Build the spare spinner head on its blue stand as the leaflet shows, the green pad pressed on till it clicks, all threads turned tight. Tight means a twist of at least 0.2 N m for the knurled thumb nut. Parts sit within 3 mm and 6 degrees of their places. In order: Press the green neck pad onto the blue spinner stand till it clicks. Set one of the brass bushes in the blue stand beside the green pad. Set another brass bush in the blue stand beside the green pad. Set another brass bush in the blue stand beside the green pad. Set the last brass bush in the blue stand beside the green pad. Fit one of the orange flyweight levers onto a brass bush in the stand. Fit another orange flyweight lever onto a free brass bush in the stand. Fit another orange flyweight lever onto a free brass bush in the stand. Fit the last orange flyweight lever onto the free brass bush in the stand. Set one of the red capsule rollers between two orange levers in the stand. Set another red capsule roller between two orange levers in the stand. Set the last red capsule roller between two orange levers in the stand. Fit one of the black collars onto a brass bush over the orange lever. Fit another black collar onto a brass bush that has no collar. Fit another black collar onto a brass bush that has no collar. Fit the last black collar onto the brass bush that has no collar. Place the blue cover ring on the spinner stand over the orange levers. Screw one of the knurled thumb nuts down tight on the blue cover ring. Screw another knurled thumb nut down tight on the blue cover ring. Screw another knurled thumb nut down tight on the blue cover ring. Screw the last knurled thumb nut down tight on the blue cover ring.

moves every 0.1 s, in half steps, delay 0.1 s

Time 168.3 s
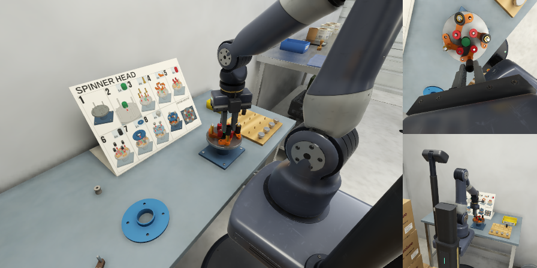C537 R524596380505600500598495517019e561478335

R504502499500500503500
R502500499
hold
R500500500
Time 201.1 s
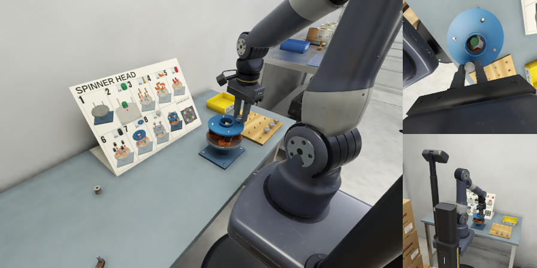C537 R535594393500600500459500591024e561478337

R500500500500618500500
R500500500501618502500
R500500500501618502500
R500500500500618500500
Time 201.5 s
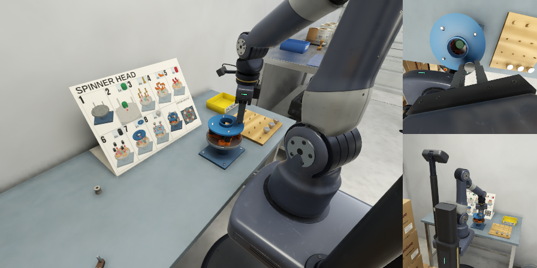C537 R535594393500600500544500590024e561478336

R498500501500620500500
R500500503500616500500
R500500503500618500500
R500500503500620500500
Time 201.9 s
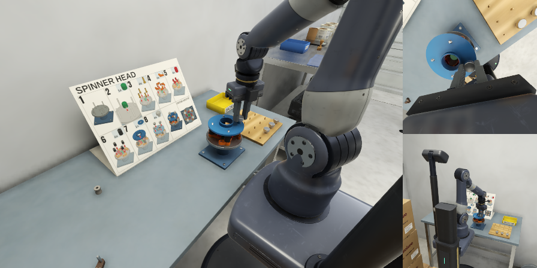C537 R534594392501600500597500523024e561478337

R500500503500620500500
R501500502502620499500
R501500502502620499500
R501500502502618499500
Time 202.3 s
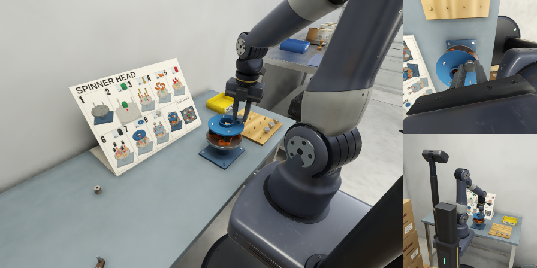C537 R534594392500600500579499439024e561478337

R501500502500620500500
R501500502500618500500
R501500502500618500500
R503500500500618500500
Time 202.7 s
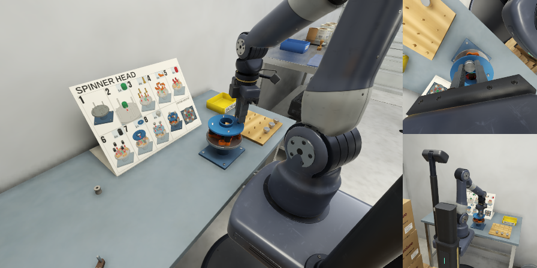C537 R534594393500600500503500400024e561478337

R503500500500620500500
R503500500500608500500
R503500500500568500500
R502500499500526500500
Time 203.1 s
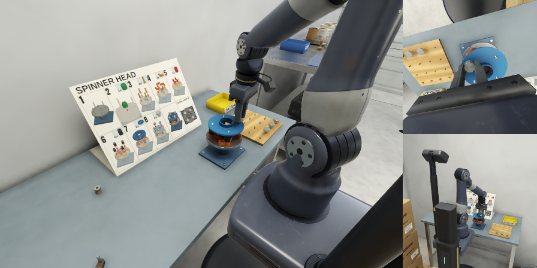C537 R534594393500600500429500429024e561478337

hold
hold
R502500499499450498511
R502500499499402498500
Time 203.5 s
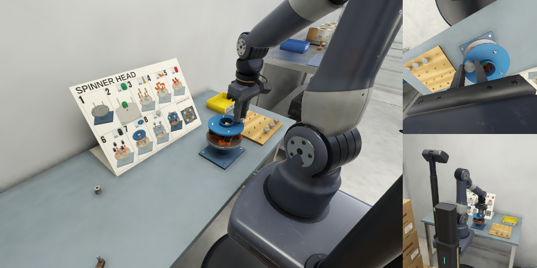C537 R534594393500600500428500430024e561478337

R500500500500382500500
R500500500500380500500
R501500502500382500500
R501500502500382500500
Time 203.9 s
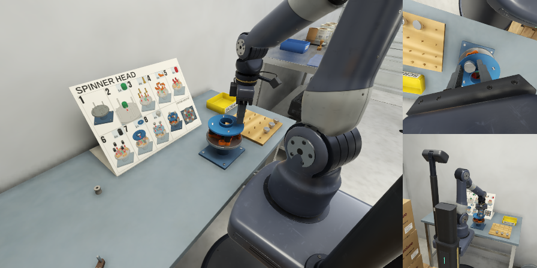C537 R534594393501600500507500400035e561478337

R500498500500380500500
R500498500500378500500
R500500500500382500500
R501500502500380500500
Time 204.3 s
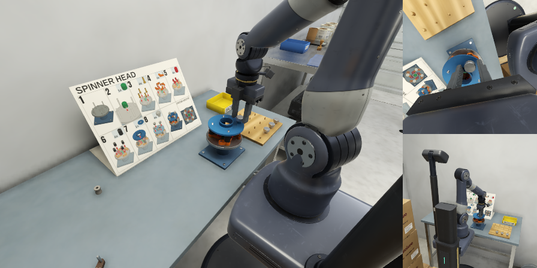C537 R534594393501600500582500443035e561478337

R502500499498382501500
R502500499498382501500
R500500500500382500500
R501500502500380500500
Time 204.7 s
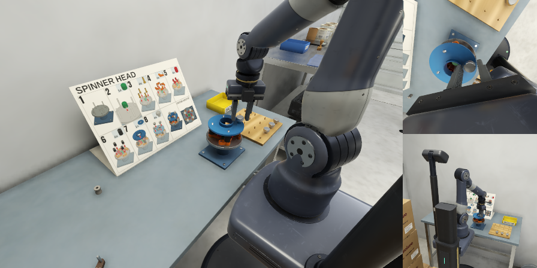C537 R534594393500600500596500528035e561478337

R501500502500382500500
R502500499500382500500
R502500499500378500500
R500498500500382500500
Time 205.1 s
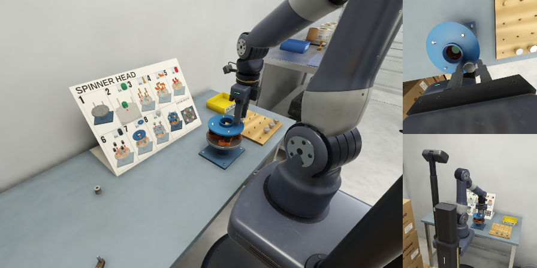C537 R535594393500600500539500592035e561478337

R498498501500380500500
R500500500500382500500
R501500502500380500500
R501500502500380500500
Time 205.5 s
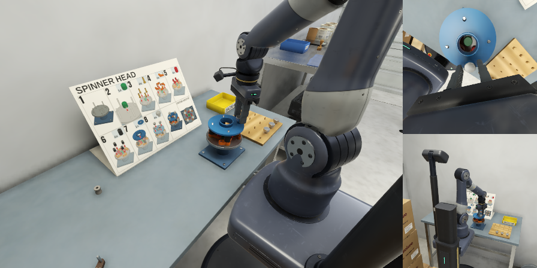C537 R534594393500600499452501588035e561478337

R501500502501382502500
R500500500501396502465
R500500500500474500500
R500500500500562500500
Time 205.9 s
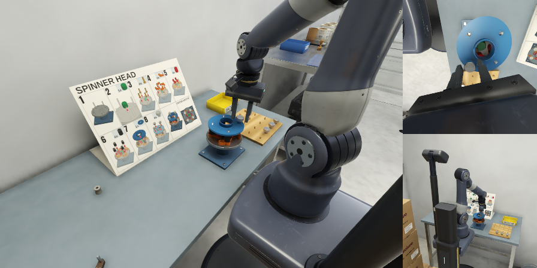C537 R534594393500600500405500531027e561478337

R502500499500604500500
R500500500500612500500
R502500499500612500500
R502500499500610500500
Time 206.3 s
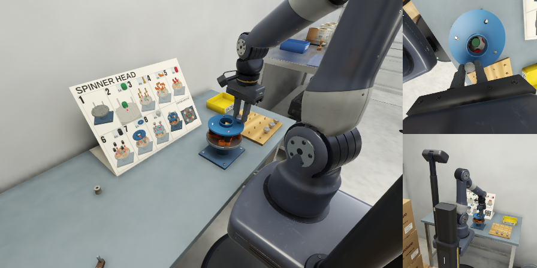C537 R534594393500600500451500587024e561478337

R502500499500608500500
R502500499500610500500
R500500500500610500500
R500500500500612500500
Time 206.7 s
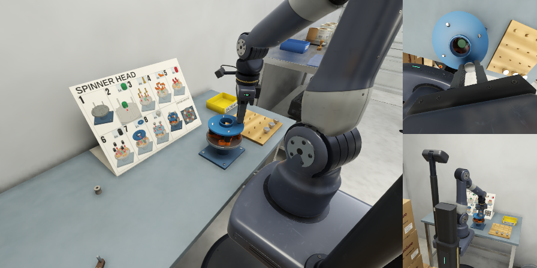C537 R534594393500600500531500595024e561478337

R500500500500610500500
R500500500500608500500
R500500500500610500500
R500500500500610500500
